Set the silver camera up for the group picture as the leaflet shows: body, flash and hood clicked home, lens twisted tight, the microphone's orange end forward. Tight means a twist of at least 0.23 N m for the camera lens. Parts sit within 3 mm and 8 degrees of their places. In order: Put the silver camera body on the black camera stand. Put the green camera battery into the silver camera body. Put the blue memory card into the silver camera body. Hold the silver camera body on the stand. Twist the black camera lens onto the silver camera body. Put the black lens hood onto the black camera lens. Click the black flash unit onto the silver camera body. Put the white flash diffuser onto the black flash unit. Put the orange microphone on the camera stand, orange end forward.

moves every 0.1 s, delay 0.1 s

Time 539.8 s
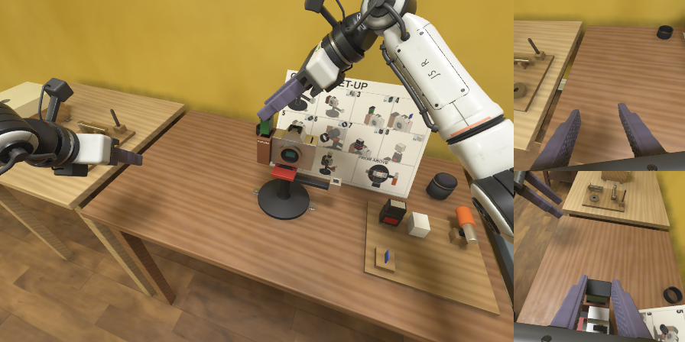C544 R504567367437574523534500594038e577552293 L424591354504574567600500495061e376568256 E503544

R502505500500500499500
R501506500
R500506500
R500509500
R501512500
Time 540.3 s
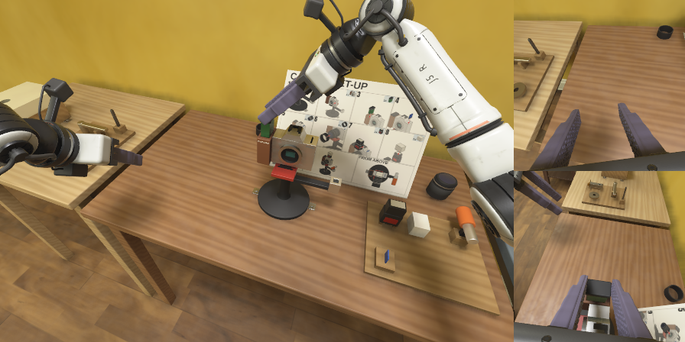C544 R504570367438575523534499594038e578554292 L424591354504574567600500495061e376568256 E503544

R501515500
R501517499
R501515500
R501512500
hold
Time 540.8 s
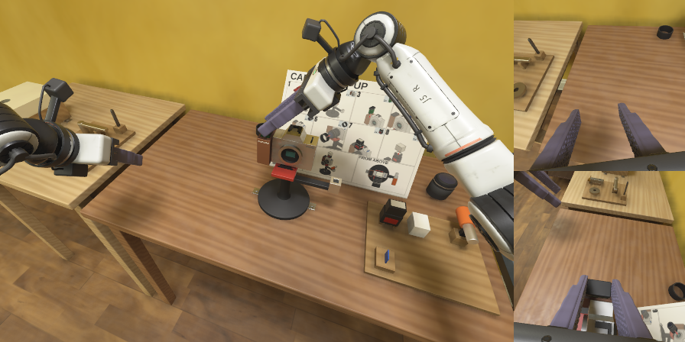C544 R504577367437574523534499594038e579558291 L424591354504574567600500495061e376568256 E503544

R500502500
hold
hold
R501501500500500500511
hold
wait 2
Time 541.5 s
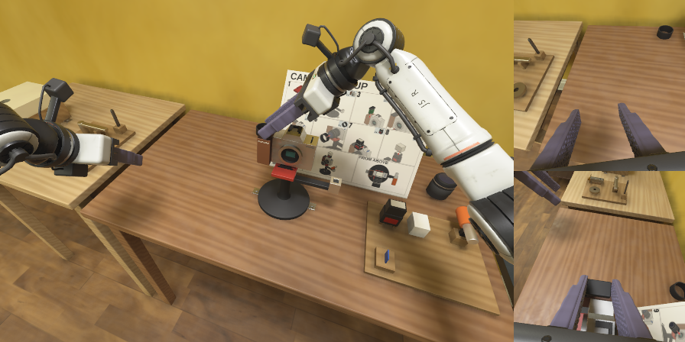C544 R505579367437574523534499594041e579559290 L424591354504574567600500495061e376568256 E503544

R499500499
hold
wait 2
R507492497501499499500
R515483495502498497471
R519479494505495494500
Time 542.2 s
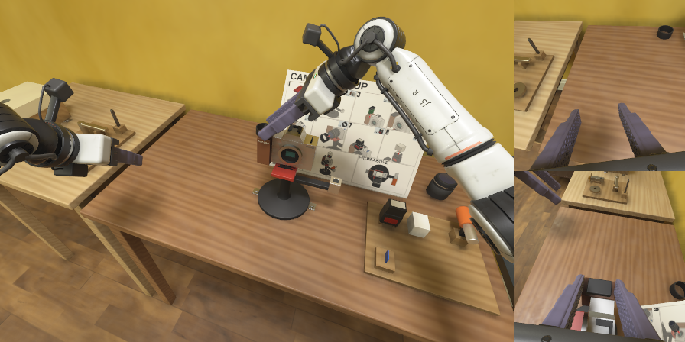C544 R506577366438575523533499594049e580558290 L424591354504574567600500495061e376568256 E503544

R521481493508491491500e509489500
R522484491509490489500
R524485489509490488500
R526488487508490488500
R527491486508489488500
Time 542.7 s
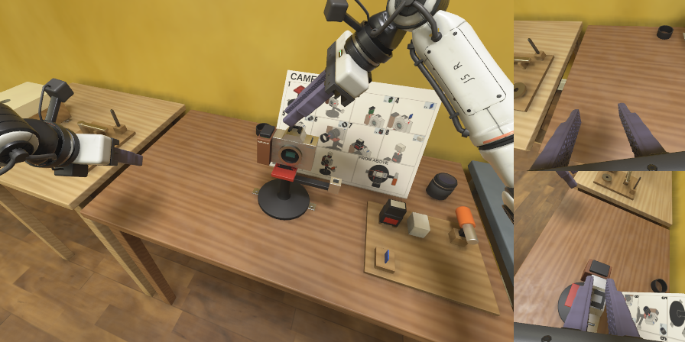C544 R518568361448581526517480596020e587553290 L424591354504574567600500495061e376568256 E503544

R528494484507489488500
R529497481507489488500
R529501479507489488500
R530506477506489488500
R529510476505489488500
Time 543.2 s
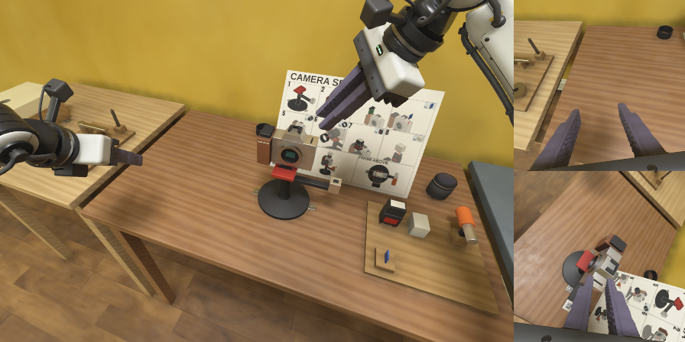C544 R534565352461587530490464593020e599550285 L424591354504574567600500495061e376568256 E503544

R529513474505489487500
R528516473505489487500e527500478
R527519473504488487500e529497475
R526523472504488488500e525501474
R524525472503489488500
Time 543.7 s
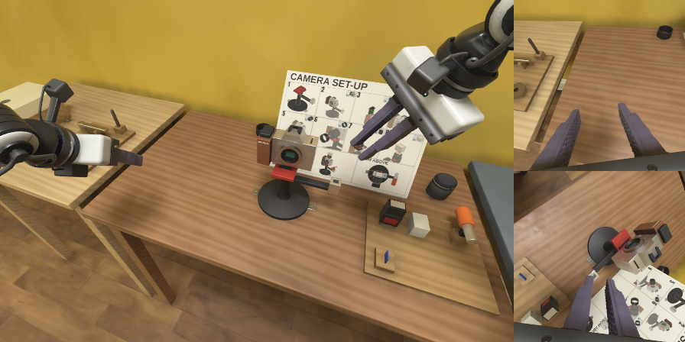C544 R550573337477591533461460583020e614550273 L424591354504574567600500495061e376568256 E503544

R523528472503489487500
R521530473503488487500
R519531475503488487500
R517533477502488487500
R515533479502488487500
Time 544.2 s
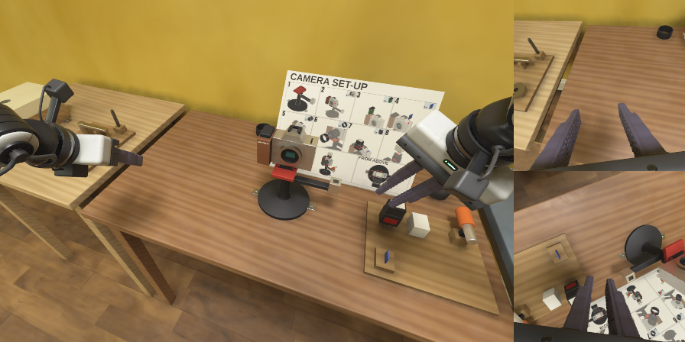C544 R562589322492593537435467569020e625553257 L424591354504574567600500495061e376568256 E503544

R514533481502488487500
R512533484501488487500
R510533487501488487500
R509531492501488487500
R508528496501489488500
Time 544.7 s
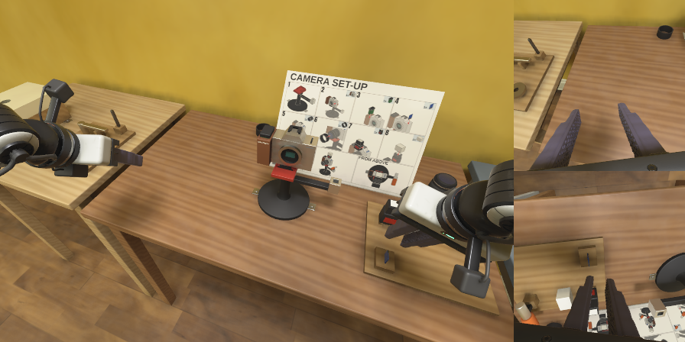C544 R569607312506592540414484549020e629556247 L424592354504574567600500495061e376568256 E503544

R506523500501490489500
R504517502500491491500
R502510502500495495500
hold
hold
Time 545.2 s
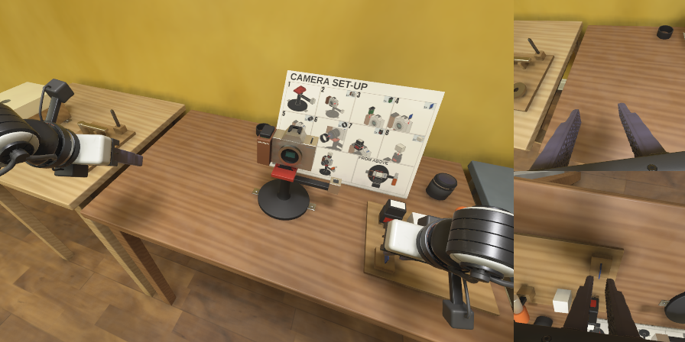C544 R572619312515589543406500534020e628560247 L424592354504574567600500495061e376568256 E503544

hold
hold
R501511505500500499500
R503522509
R502522508
R502515506
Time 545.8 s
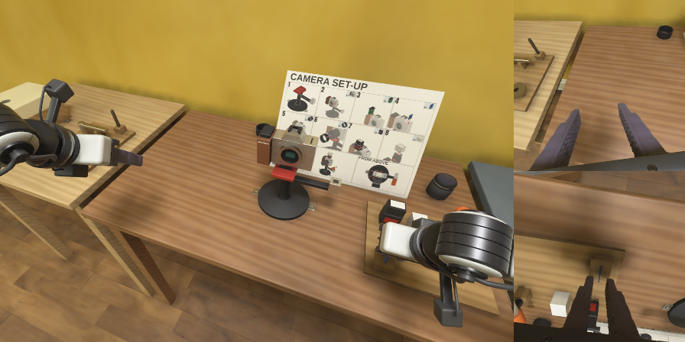C544 R573623314516589543406501534020e627562247 L424592354504574567600500495061e376568256 E503544

R501507504
R500503501500500500496
R500501500
R501501500
hold
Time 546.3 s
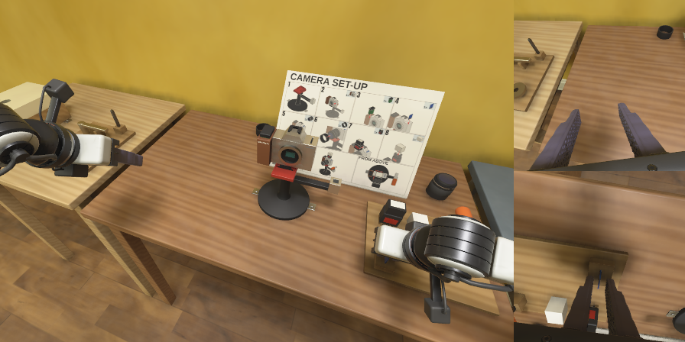C544 R574628316516589543406501534020e626563248 L424591354504574567600500495061e376568256 E503544

R500500500500500500496
hold
R500500500500500500497
hold
R500500500500500500497
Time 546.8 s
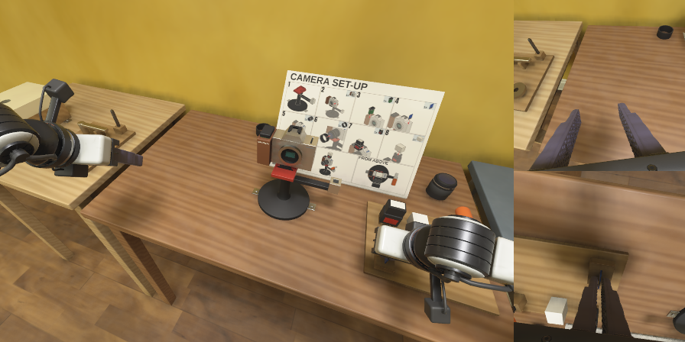C544 R574628316516589543406501534008e626563248 L424591354504574567600500495061e376568256 E503544

hold
R500500500500500500497
R500498500
R500489500
R500478501
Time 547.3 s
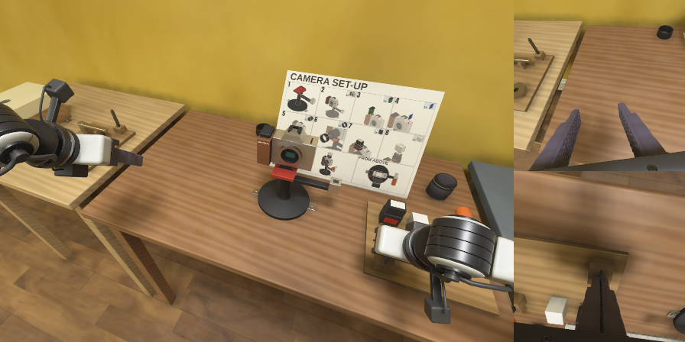C544 R574628316516589543406501534001e626563248 L424591354504574567600500495061e376568256 E503544

R497468508
R495462515
R492460522
R489461527
R488462530
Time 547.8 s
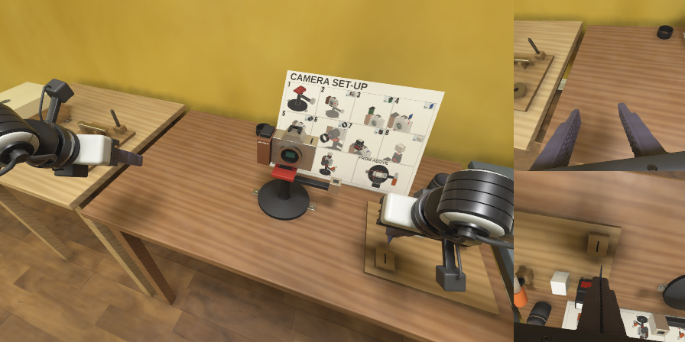C544 R571610322516589543406501534001e625559255 L424591354503574567600500495061e376568256 E503544

R486463531
R485464531
R484464531
R482465531e477476530
R480466531501501500500e478470527
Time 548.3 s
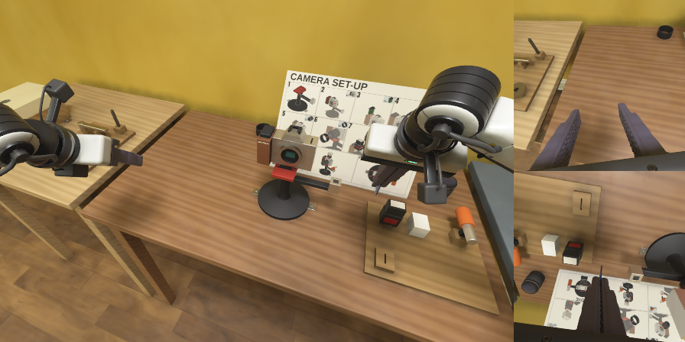C544 R564589339516589542406501534001e613553273 L424591354503574567600500495061e376568256 E503544

R479466530e477467524
R477467529e472471523
R474468527e470472521
R471470525e469470517
R465474521
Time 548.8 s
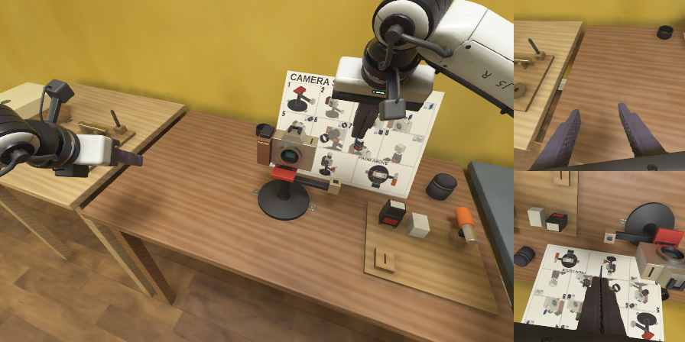C544 R551571356517589542406501535001e598536287 L424592354503574567600500495061e376568256 E503544

R461481516
R465501506
R474521498
R486526497
R495521499
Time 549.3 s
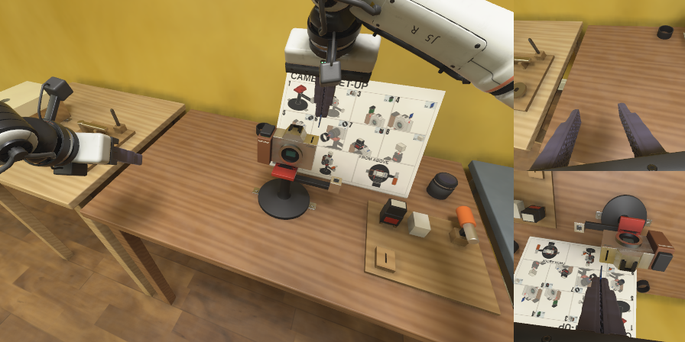C544 R533566362517589542406501535001e581529293 L424591354503574567600500495061e376568256 E503544

R500512500
hold
hold
hold
R499502499500500501500
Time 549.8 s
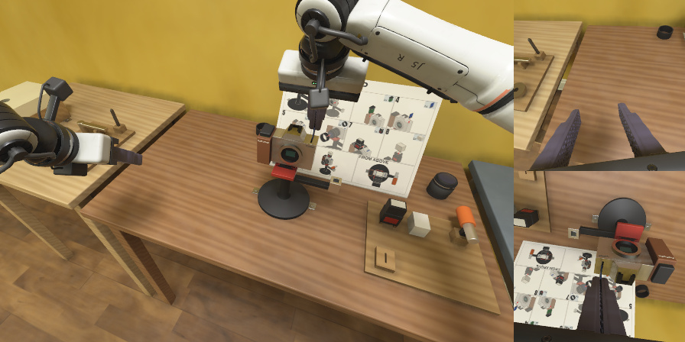C544 R532572361517589543406501534001e582532293 L424591354504574567600500495061e376568256 E503544

R499505499
R499506500
R500505501
R500504500
R500504500500500500500
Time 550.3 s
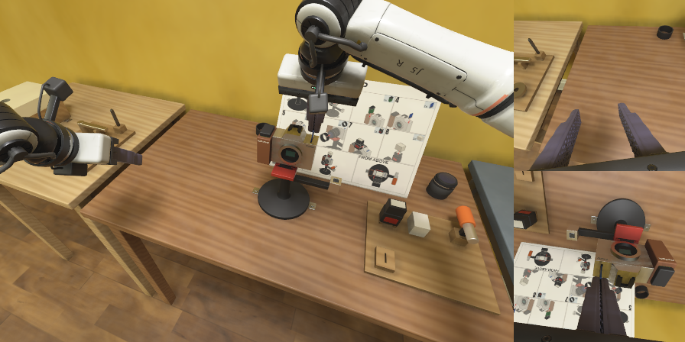C544 R531574361516589543406500535001e582533294 L424591354504574567600500495061e376568256 E503544

hold
hold
R500498501
R500493501
R500493501
hold
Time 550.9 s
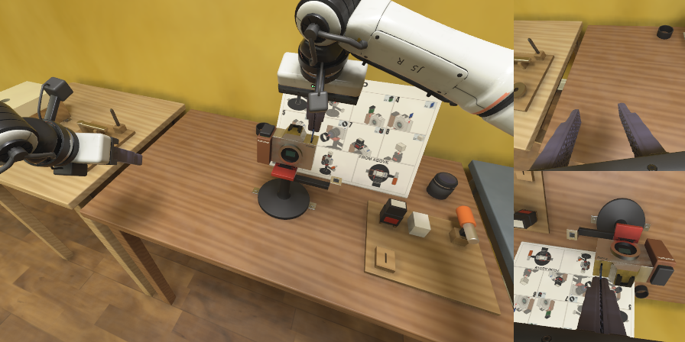C544 R531573361516589543406500535001e582532293 L424591354503574567600500495061e376568256 E503544

R500499500
hold
R500500500
R500503499501500500500
R500506499502500500500
R501507500
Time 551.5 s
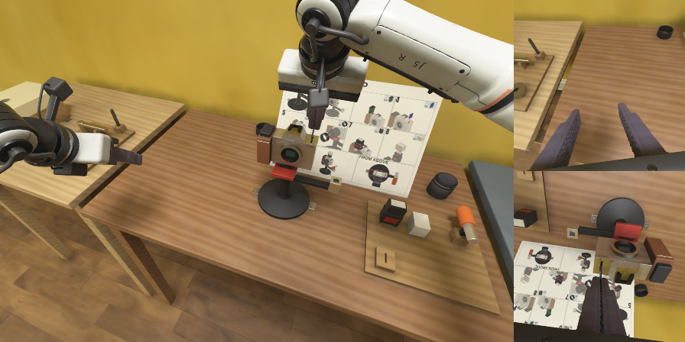C544 R531572361516589544406500535001e582532293 L424591354504574567600500495061e376568256 E503544

R500506500
R500504500
hold
hold
R501497501
R501493501
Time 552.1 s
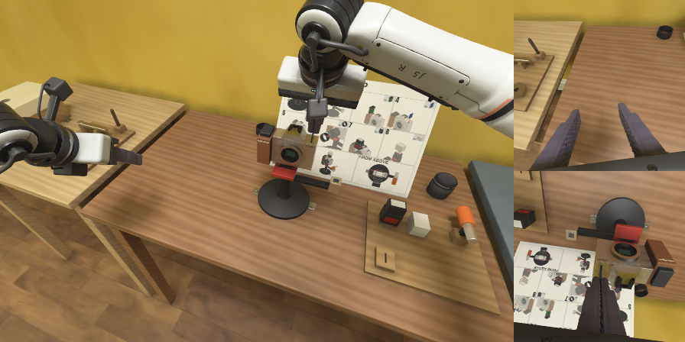C544 R531574361516588545406499534001e583533293 L424591354504574567600500495061e376568256 E503544

R500493500
R499497500
hold
hold
R500502500501501500500
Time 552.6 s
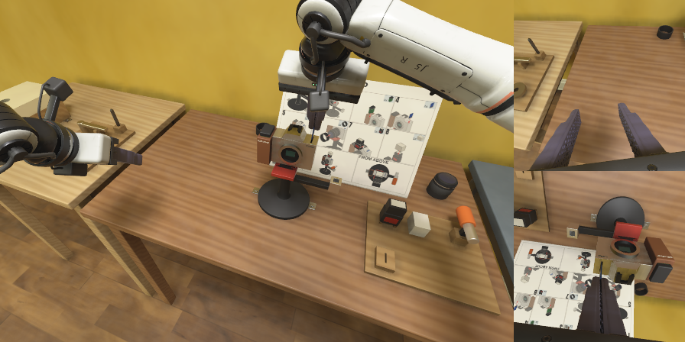C544 R531572361516588545406499535001e583532293 L424591354504574567600500495061e376568256 E503544

R499505499502501499500
R500507499502500499500
R500507500
hold
hold
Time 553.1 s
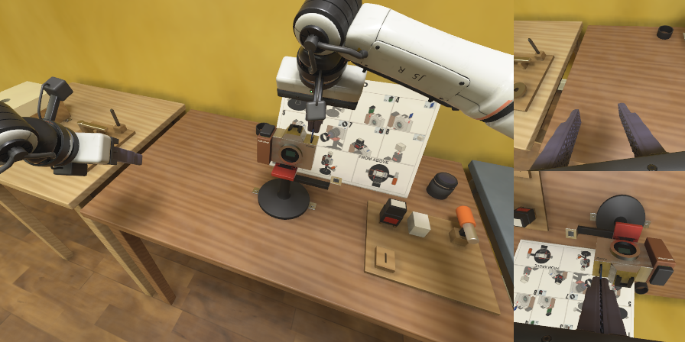C544 R531574361517587547406499535001e583533293 L424591354504574567600500495061e376568256 E503544

R501500500
R501495500
R500494500
hold
hold
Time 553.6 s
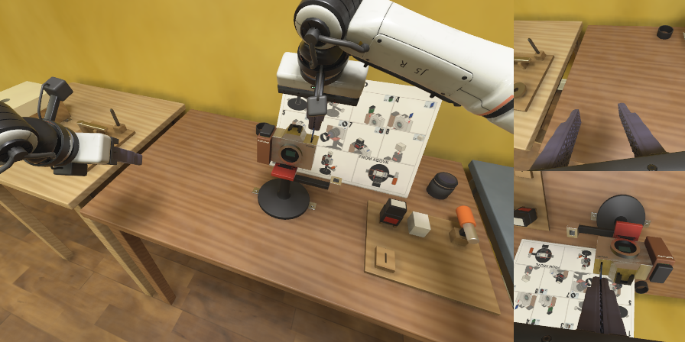C544 R531572361517587547406499535001e583532293 L424591354504574567600500495061e376568256 E503544

hold
R500503501
R500506501500499500500
R500507500
R501506500
R500504500
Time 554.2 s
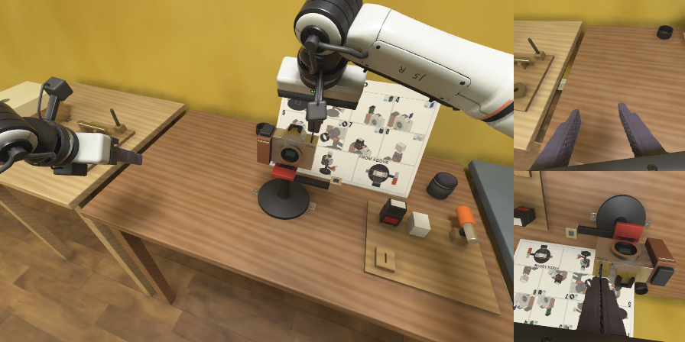C544 R531574361516587547406499534001e583533293 L424591354504574567600500495061e376568256 E503544

hold
hold
R500499500
R500494500
R500493500
hold
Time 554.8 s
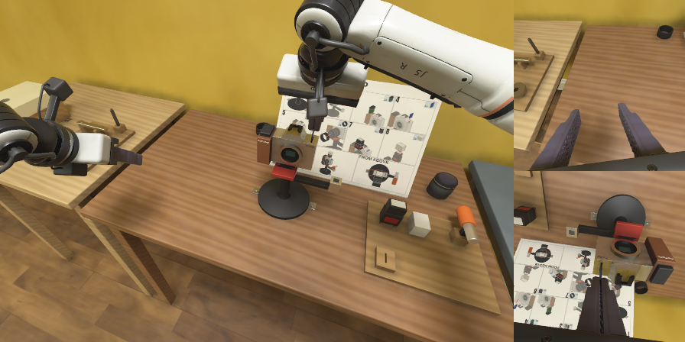C544 R531572361516587547406499534001e583532293 L424591354504574567600500495061e376568256 E503544

hold
hold
R500502499496500501500
R499503499492499503500
hold
hold
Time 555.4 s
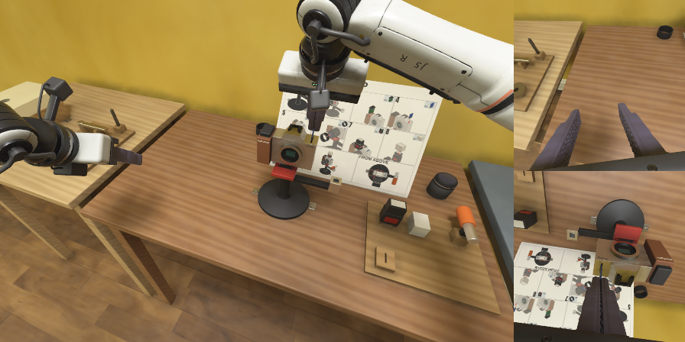C544 R531573361514590541406500534001e582532293 L424591354503574567600500495061e376568256 E503544

R500500499500500500500
hold
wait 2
R501500501
hold
hold
